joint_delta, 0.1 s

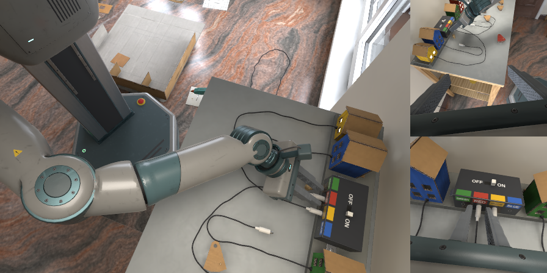R joints 77 0 -97 65 -145 48 67, 833 157 56, 71 29 -64, 37 -93 0, 28. L joints -13 63 49 128 -72 88 -16, 419 419 272, 46 -58 -67, -74 -67 7, 128. Torso joints 681. Base. Camera 717 -118 701, -28 30 -91, 74 67 -1

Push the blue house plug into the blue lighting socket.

R511525500598469562556500 L500500501500500500500500 B500500500
